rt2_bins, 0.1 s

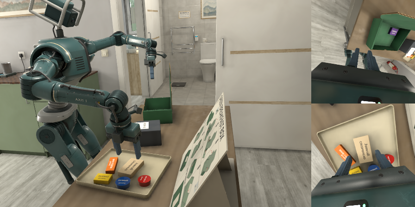R 417 -567 78, 6 18 -98, 91 -41 -2, 70. L 486 190 183, -1 -34 -94, 0 -94 34, 24. Base. Camera 556 -1370 522, -4 95 -31, 100 2 -6

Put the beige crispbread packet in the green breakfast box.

0 128 128 128 128 128 128 93 128 128 128 128 128 128 199 128 128 128
